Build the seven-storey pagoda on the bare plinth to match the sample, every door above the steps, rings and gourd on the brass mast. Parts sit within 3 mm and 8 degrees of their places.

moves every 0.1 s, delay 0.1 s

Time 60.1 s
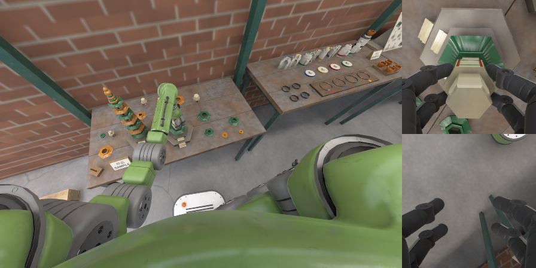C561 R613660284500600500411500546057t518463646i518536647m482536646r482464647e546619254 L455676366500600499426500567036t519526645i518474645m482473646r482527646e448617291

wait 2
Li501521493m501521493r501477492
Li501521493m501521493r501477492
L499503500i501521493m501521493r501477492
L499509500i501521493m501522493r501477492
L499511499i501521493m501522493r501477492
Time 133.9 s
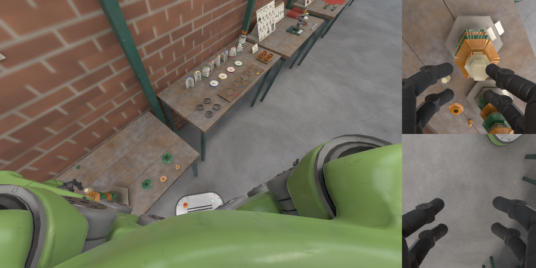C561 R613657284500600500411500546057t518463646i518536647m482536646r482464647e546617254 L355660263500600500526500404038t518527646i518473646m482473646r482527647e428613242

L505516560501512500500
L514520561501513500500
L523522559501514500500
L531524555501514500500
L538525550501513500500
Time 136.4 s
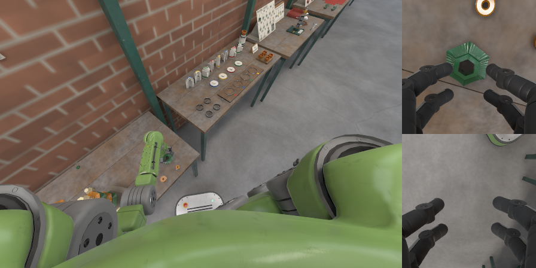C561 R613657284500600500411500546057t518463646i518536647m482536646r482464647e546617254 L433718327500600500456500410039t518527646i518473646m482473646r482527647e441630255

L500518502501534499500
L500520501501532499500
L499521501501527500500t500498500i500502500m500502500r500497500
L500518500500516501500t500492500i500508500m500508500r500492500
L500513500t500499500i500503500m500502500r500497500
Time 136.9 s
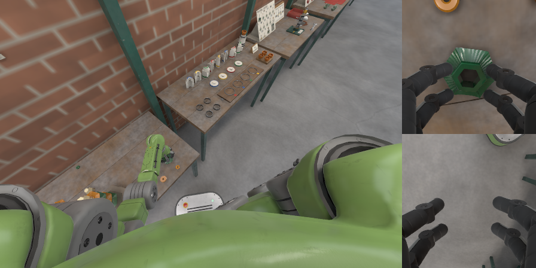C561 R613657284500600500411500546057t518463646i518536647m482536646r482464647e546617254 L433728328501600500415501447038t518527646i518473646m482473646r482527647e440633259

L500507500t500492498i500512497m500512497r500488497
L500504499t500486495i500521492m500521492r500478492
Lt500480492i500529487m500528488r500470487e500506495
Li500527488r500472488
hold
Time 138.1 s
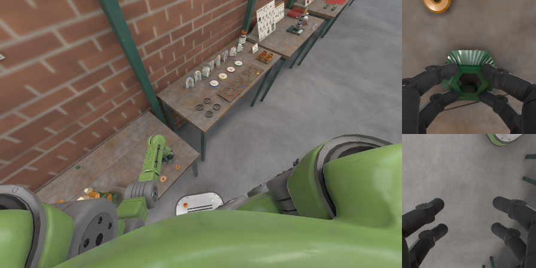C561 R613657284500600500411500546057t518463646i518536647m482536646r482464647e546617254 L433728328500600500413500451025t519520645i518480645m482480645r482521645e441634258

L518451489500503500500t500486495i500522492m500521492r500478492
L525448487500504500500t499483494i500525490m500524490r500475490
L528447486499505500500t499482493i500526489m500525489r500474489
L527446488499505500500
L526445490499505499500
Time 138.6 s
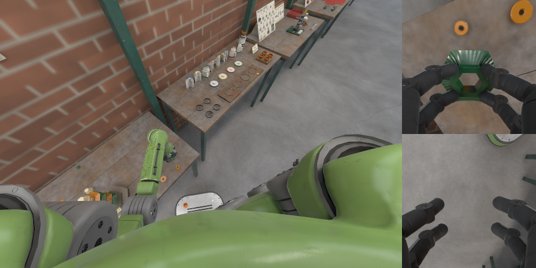C561 R613658284500600500411500546057t518463646i518536647m482536646r482464647e546617254 L443703323500600501410500456025t519520646i518480645m482480645r482521645e443630246

L526444491499505499500
L525444491499506500500
L525445491499505500500
L524448490499504499500
L522454490499504499500e502484503
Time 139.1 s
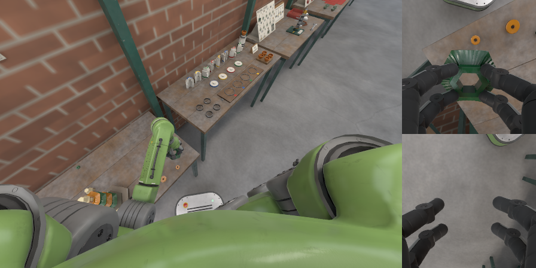C561 R613658284500600500411500546057t518463646i518536647m482536646r482464647e546617254 L457673318499600502406500465025t519520646i518480645m482480645r482521645e444620242

L518465491e502491504
L513477493499502500500e502494504
L507488496
hold
hold
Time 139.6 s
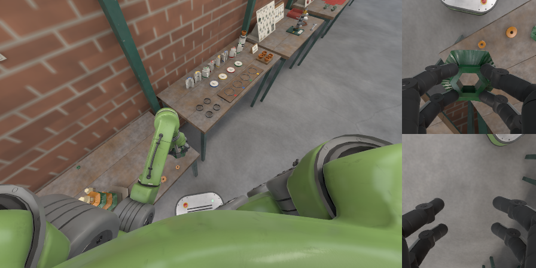C561 R613658284500600500411500546057t518463646i518536647m482536646r482464647e546617254 L465657314500600501405500470025t519520646i518480645m482480645r482521645e444615242

hold
hold
B500505505
B500515515
B499527526
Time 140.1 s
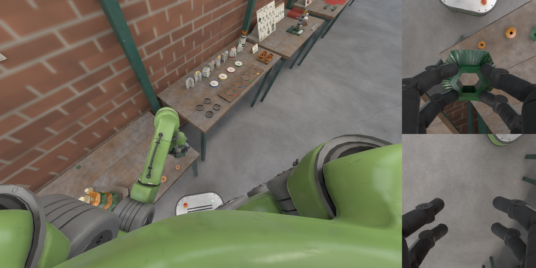C561 R613658284500600500411500546057t518463646i518536647m482536646r482464647e545617254 L465656314500600501405500470025t519520646i518480645m482480645r482521645e444615243

B498537536
B497545545
B497552552
B496557558
B495561561
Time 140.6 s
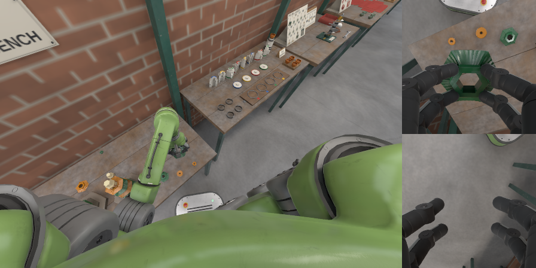C561 R613658284500600500411500546057t518463646i518536647m482536646r482464647e546617254 L465657314500600501405500470025t519520646i518480645m482480645r482521645e444615242

B495562563
B496562562
B496559560
B496555556
B497548549
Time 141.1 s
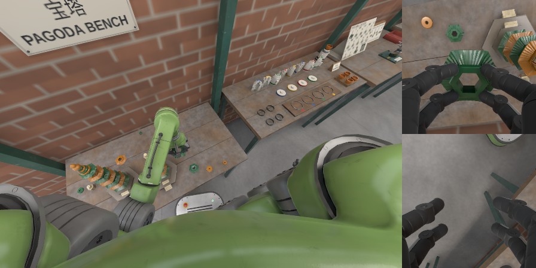C561 R613658284500600500411500546057t518463646i518536647m482536646r482464647e547617254 L466657314500600501405500470025t519520646i518480645m482480645r482521645e445615242

B498541541
B498532532
B499522522
B500510510
hold
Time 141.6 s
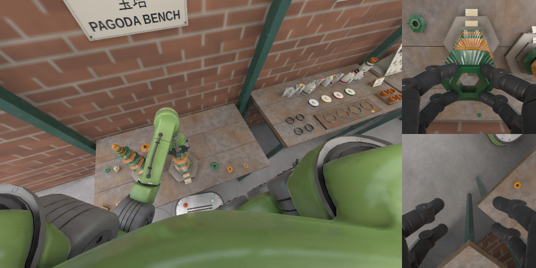C561 R614658284500600500411500546057t518463646i518536647m482536646r482464647e547617254 L466657314500600501405501470025t519520646i518480645m482480645r482521645e446615243

hold
L503505501 B500500500
L499510501
L497513500
L498512501
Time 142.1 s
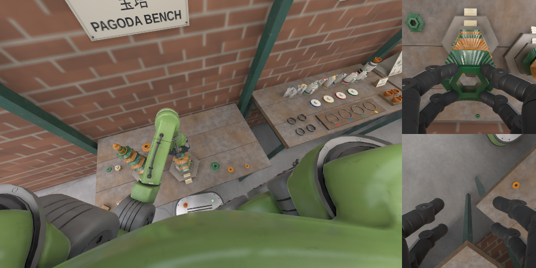C561 R613658284500600500411500546057t518463646i518536647m482536646r482464647e545617254 L465659314500600501405500470025t519520646i518480645m482480645r482521645e444616243

L500510501
L501508500
L501507499
L500507499
L499511500
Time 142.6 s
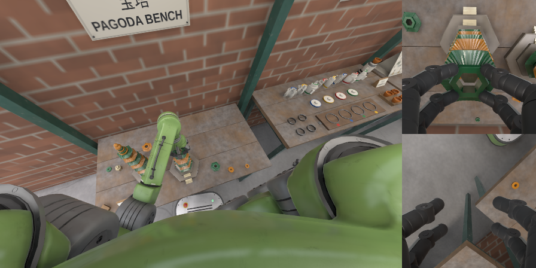C561 R613658284500600500411500546057t518463646i518536647m482536646r482464647e546617254 L465664314500600501405500470025t519520646i518480645m482480645r482521645e444619242

L499515500
L501515499
L501512499
L500506499
L499502500
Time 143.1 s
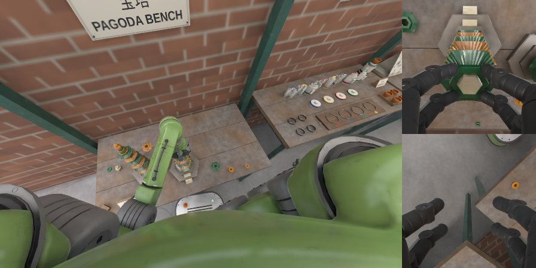C561 R613658284500600500411500546057t518463646i518536647m482536646r482464647e546617254 L466670314500600501405500470025t519520646i518480645m482480645r482521645e444622242

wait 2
Lt500486495i501520493m501519493r501480493
L500501499t500495498i500507498m500507498r500493498
Lt500501500i500499500m500499500r500501500
L499499500t500501500i500499500m500499500r500501500
L499491500t500502500i500499500m500499500r500501500
L499483501500499500500t499500500
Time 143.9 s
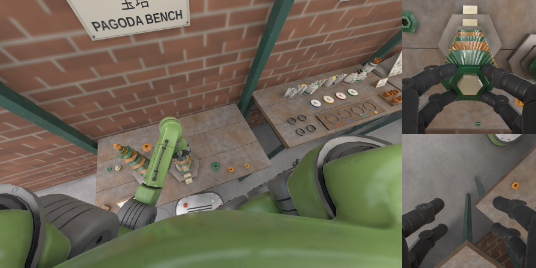C561 R613658284500600500411500546057t518463646i518536647m482536646r482464647e546617254 L466670315500600501405500470029t519522646i518478646m482478646r482522646e444622242

L496480507500494500500t500503500i500497500m500497500r500503500
L492484515499488500500t500507500i500493500m500493500r500507500
L486492530499477500500i500493501m500492501r500507501
L481501543500467500500t500505501i500494501r500505501
L480510548500460500500r500503501
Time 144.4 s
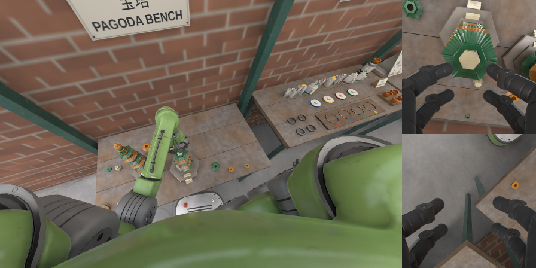C561 R613658284500600500411500546057t518463646i518536647m482536646r482464647e546617254 L462663322500600500412500452041t519529646i518472646m482472646r482528646e445617249

Re500499500 L483518546500455500500e501501539
L487526540501453501500m500499500r500501500
L491531535502453501500
L493534531502454500500
L494538528502454500500
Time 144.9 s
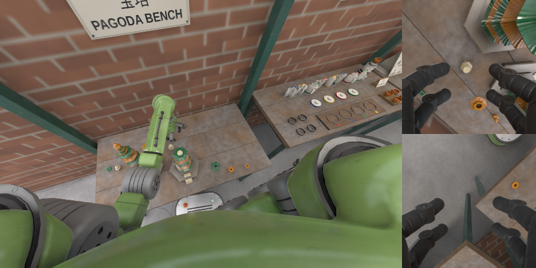C561 R613657284500600500411500546057t518463646i518536647m482536646r482464647e546616254 L454672344500600498475498403046t519531647i518469647m482469647r482531647e446615269

L495542526501453501500
L495546524501454501500
L495548523502457500500
L495548521502462500500
L495540516502472501500
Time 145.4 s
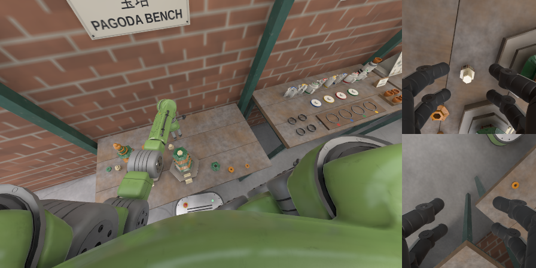C561 R613658284500600500411500546057t518463646i518536647m482536646r482464647e546616254 L452695358500600498555498417046t519531647i518469647m482469647r482531647e446616285

L495529511502482501500
L497516505502491500500
hold
hold
hold
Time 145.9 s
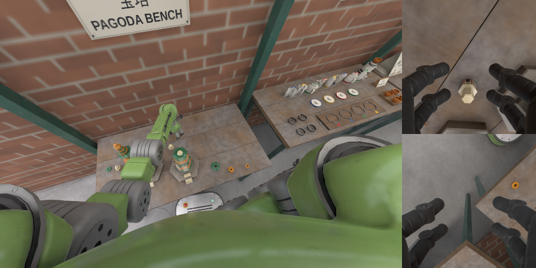C561 R613658284500600500411500546057t518463646i518536647m482536646r482464647e546616253 L450708364500600499578499437046t519531647i518469647m482469647r482531647e446615293

L500501500
R500505499 L500506500e500506498
R500513499e500514500 L500513499e501514499
R499519499e499520500 L500519499e501520499
R500519500e499519500 L500518500e500520499
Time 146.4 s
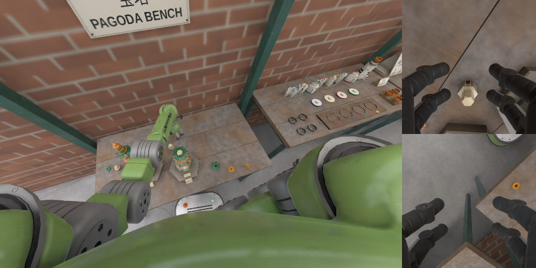C561 R613658284500600500411500546057t518463646i518536647m482536646r482464647e546617254 L450708364500600500577500437046t519531647i518469647m482469647r482531647e446616293

R500514500e500513500 L499514500e500514499
Re500506500
Re499501499 L500501499e501500500
hold
hold
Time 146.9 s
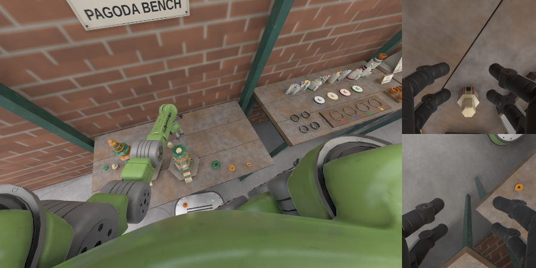C561 R613657284500600500411500546057t518463646i518536647m482536646r482464647e546616254 L450708364500600500577500437046t519531647i518469647m482469647r482531647e446616293

hold
R500500499 L494497492t500495500i500504500m500504500r500496500
L488494483t500494500i500505500m500505500r500495500
L481495473i500505500m500505500r500495500
L477500469501499500500t500497499i500505499m500504499r500496499
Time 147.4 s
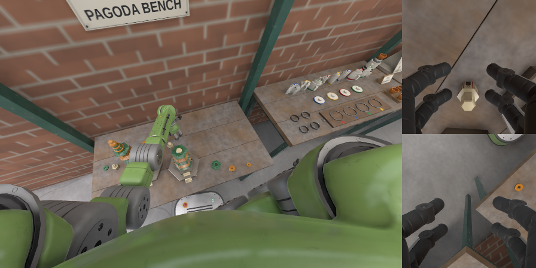C561 R613658284500600500411500546057t518463646i518536647m482536646r482464647e546616253 L447707360500600500577500437039t519527647i518472647m482472647r482528647e445617288

L479511473t500492498i500511497m500511497r500489497
L485522482t499500500i500501500m500501500r500499500
L491531492t500502501
L496535497t500499501i500499502m500499502r500501502
L499529499t500493501i500507501m500507501r500493501
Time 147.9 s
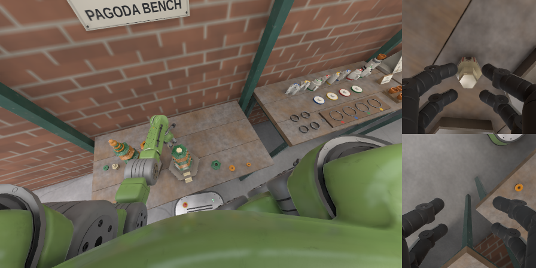C561 R613657284500600500411500546057t518463646i518536647m482536646r482464647e546616254 L438714350500600500578500437030t518523646i518477646m482477646r482523646e441623278

L500520499t500495500i500505500m500510500r500490500
L500509499t500494500i500506500m500506500r500494500
Lt500495498i500505498m500505498r500495498
Lt500489496i500515495m500514494r500486494
Lt500483492i500524489m500524489r500477489
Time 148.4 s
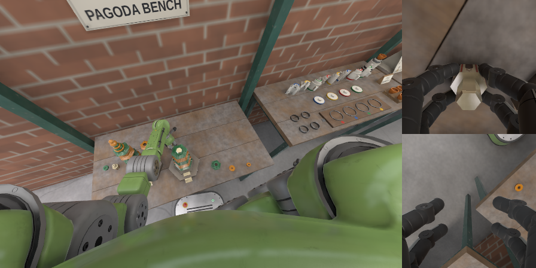C561 R613657284500600500411500546057t518463646i518536647m482536646r482464647e546616254 L438723350500600500578500437021t518518647i518481647m482481647r482519647e441625282

Lt500487495i500519493m500519493r500482493
Lt500488495i500518493m500518493
hold
hold
L500491499
L501479499500501500500
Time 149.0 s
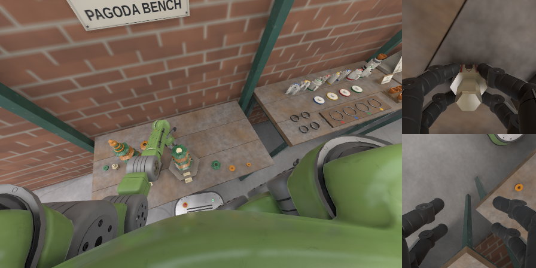C561 R613657284500600500411500546057t518463646i518536647m482536646r482464647e546616254 L438723349500600500578500437018t519516646i518482647m482482646r482517646e441625281

L507466500500510500500t499487495i500519492m500519492r500482493
L516458500500520500500t499486494i500522491m500522491r500479491
L528453500500531500500t499484493i500524489m500524489r500477490e510493489
L537452499499540500500t500483493i500525489m500525489r500476490e512493492
L542455498499544500500r500476489
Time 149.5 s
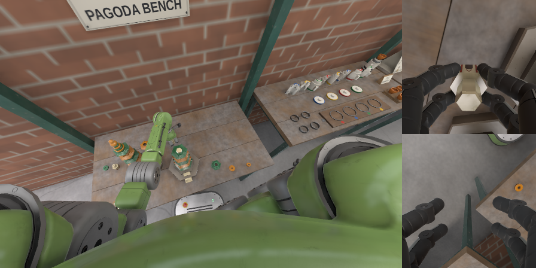C561 R613658284500600500411500546057t518463646i518536647m482536646r482464647e546617254 L447702350500600501552501415018t519516646i518483646m482482646r482517646e444622275

L543459496499546500500
L542464494499547500500
L542466493499547500500
L543468491499547500500
L544469490499546500500
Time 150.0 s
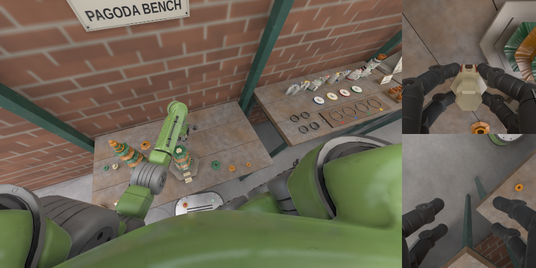C561 R613658284500600500411500546057t518463646i518536647m482536646r482464647e546617254 L469682347500600501470501405018t519516646i518483646m482482646r482517646e451618272

L545470488499546499500
L547470486499547499500
L549469483499546500500
L551467482500544500500
L549466483500539499500e521487504
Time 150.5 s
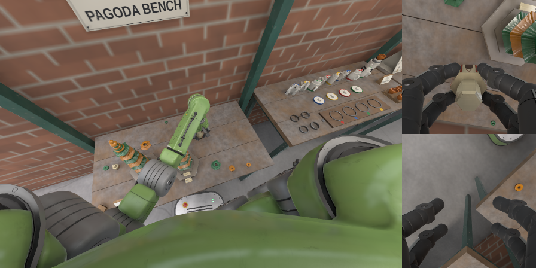C561 R613658284500600500411500546057t518463646i518536647m482536646r482464647e546617254 L494666340500600501409500459018t519516646i518483646m482482646r482517646e459613271

L545468485499532500500e521486506
L535473489499523500500e518487506
L524481493499514500500
L512490496499507499500
hold
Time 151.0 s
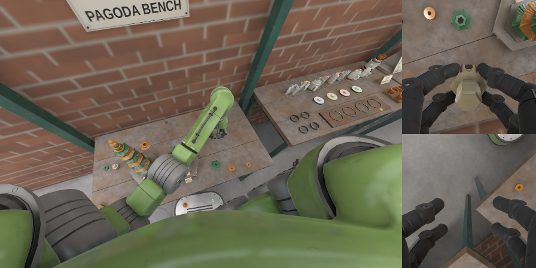C561 R613658284500600500411500546057t518463646i518536647m482536646r482464647e545617254 L513652334500600500400500503018t519516646i518483646m482482646r482517646e468607273

hold
hold
B500501501
B497503510
B492507525
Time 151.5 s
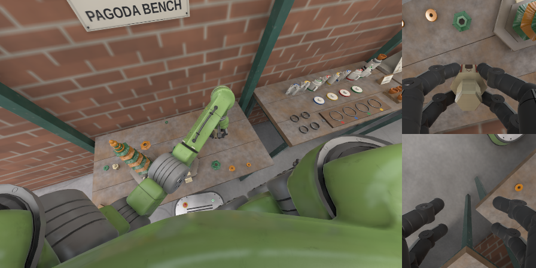C561 R613658284500600500411500546057t518463646i518536647m482536646r482464647e546617254 L513652334500600499400500504018t519516646i518483646m482482646r482517646e469606273

B486512542
Lt499484493i501525488m501525489r501476489 B482516555
B479519564
Li501525489m501524489r501476490 B478519567
Li501525489m501524489r501476489 B479518564
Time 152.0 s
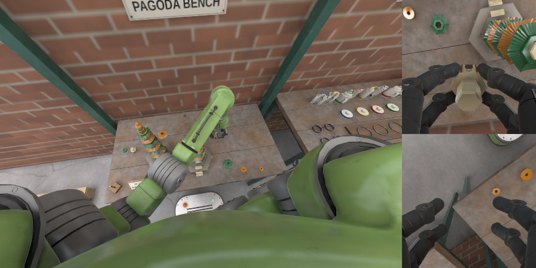C561 R613658284500600500411500546057t518463646i518536647m482536646r482464647e548617254 L513652334500600499400500504018t519516646i518483646m482482646r482517646e471606275

Li501525489m501524489r501476489 B483516555
Li501525489m501525489r501476489 B487512542
Li501525489m501525489r501476489 B492507525
Li501525489m501524489r501476489
Li501525489m501524489r501476489
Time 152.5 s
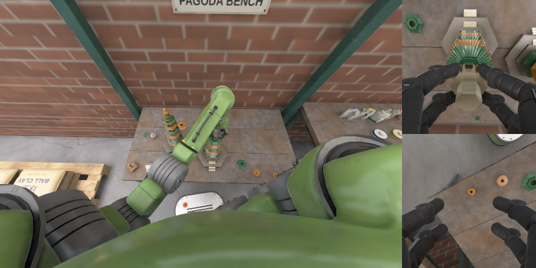C561 R613658284500600500411500546057t518463646i518536647m482536646r482464647e547617254 L513651334501600500400501504018t519516646i518483646m482482646r482517646e470607274

Li501525489m501524489r501476489
Li501525489m501525489r501476490
Li501525489m501525489r501476490
Li501525489m501524489r501476489
Li501525489m501524489r501476489
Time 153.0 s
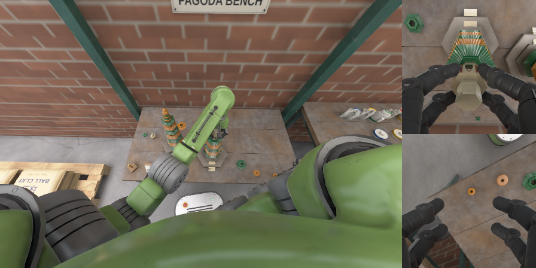C561 R613658284500600500411500546057t518463646i518536647m482536646r482464647e546617254 L513652334500600499400500504018t519516646i518483646m482482646r482517646e469606273

Li502525489m502524489r502476489
Li502525489m502525489r502476489
Li502525489m502525489r502476489
L499501499i502525489m502524489r502476489
L498505499i502525489m502524489r502476489
L498508499i502525489m502524489r502476489
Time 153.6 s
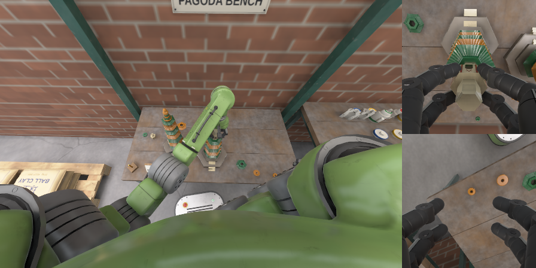C561 R613658284500600500411500546057t518463646i518536647m482536646r482464647e546617254 L513652334500600500400500504018t519516646i518483646m482482646r482517646e469607273

L499508499i502525489m502525489r502476489
L499507499i502525489m502525489r502476489
L499507500i502525489m502524489r502476489
L500506500i502525489m502524489r502476489
L500506499i502525489m502524489r502476490
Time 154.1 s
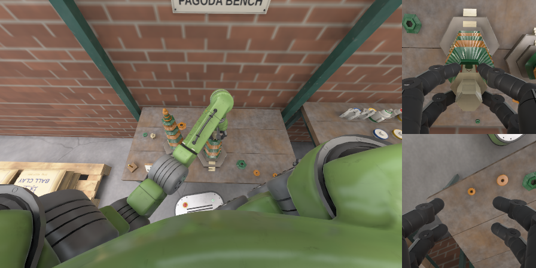C561 R613658284500600500411500546057t518463646i518536647m482536646r482464647e546617254 L513656334500600499400500504018t519516646i518483646m482482646r482517646e468609273

L500506498i502525489m502525489r502476490
Li502525489m502525489r502476489
Li502525489m502524489r502476489
Li502525489m502524489r502476490
Li502525489m502525489r502476490
Lt499490496i501515494m501515494r501485494
Lt500498499i500503499m500503499r500497499
L499500500t500501500i500499500m500499500r500501500
Lt500501500i500499500m500499500r500501500
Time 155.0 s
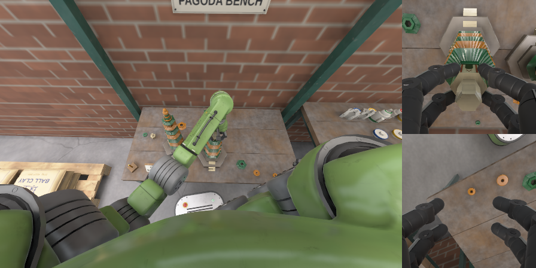C561 R613658284500600500411500546057t518463646i518536647m482536646r482464647e546617254 L513658333500600500400500504021t519518647i518481647m482481647r482519647e468610273

L500497499t500502500i500499500m500499500r500501500
L500487499t500502500i500498500m500498500r500502500
L499475500t500504500i500496500m500496500r500504500
L499462500t500509500i500491500m500491500r500510500
L499458499t500512500i500488500m500488500r500512500
L500464499m500491500
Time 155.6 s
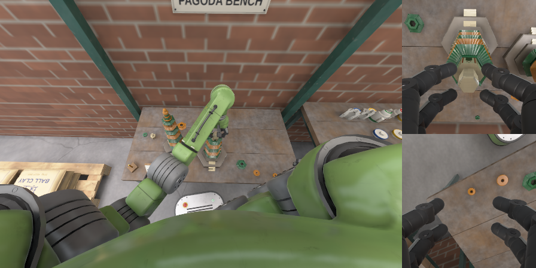C561 R613658284500600500411500546057t518463646i518536647m482536646r482464647e546617254 L513648334500600500400501504032t519524647i518476647m482476647r482524647e469604273

L500475499
L499488499t500502500
L499497499
hold
hold
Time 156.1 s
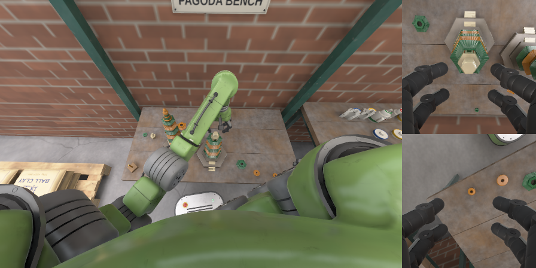C561 R613658284500600500411500546057t518463646i518536647m482536646r482464647e546617254 L513636333500600500400500504050t519533647i518467647m482467647r482533647e469596274

R499499499 L499499500
R499493499e500493500 L499493500e500489500
R500485500e500485500 L500485499e500481499
R500481500e500480500 L500480499e500479500
R499483499e500482500 L499484499e500483500
R499489499e500489500 L499490499
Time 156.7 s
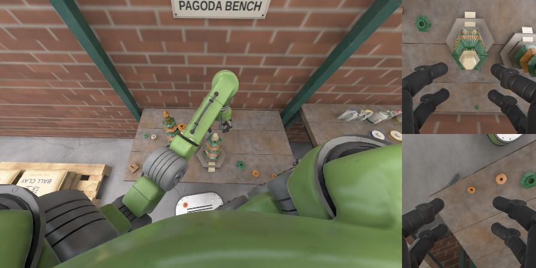C561 R613658284500600500411500546057t518463646i518536647m482536646r482464647e546617254 L513636333500600499400500504050t519533647i518467647m482467647r482533647e469595274

hold
hold
hold
hold
hold
B502501499
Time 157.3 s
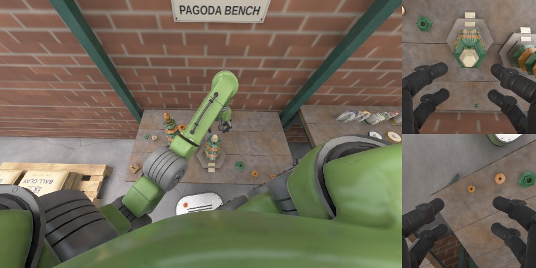C561 R613658284500600500411500546057t518463646i518536647m482536646r482464647e546617254 L513637333500600500400500504050t519533647i518467647m482467647r482533647e469595274

B509506497
B519512493
B529518489
B538523486
B545528483
